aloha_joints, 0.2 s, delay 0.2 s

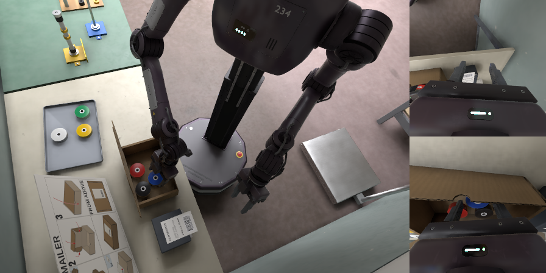R joints 18 22 -58 76 -15 -66 101, 453 -113 818, 30 -17 -94, 49 87 0, 69. L joints -24 6 -7 116 4 -63 -37, 423 203 950, 47 0 -88, 59 74 31, 56. Torso joints 930. Base. Camera 688 58 1819, -44 -8 -90, -46 88 15
[-0.424, 0.097, -0.119, 2.018, 0.069, -1.099, -0.645, 0.51, 0.316, 0.377, -1.020, 1.330, -0.267, -1.145, 1.756, 0.63, 0.930, 0.000, 0.000, 0.000]

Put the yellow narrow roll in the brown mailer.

[-0.425, 0.097, -0.120, 2.019, 0.070, -1.099, -0.645, 0.51, 0.158, 0.483, -0.835, 1.687, -0.378, -1.340, 1.753, 0.69, 0.930, 0.000, 0.000, 0.000]
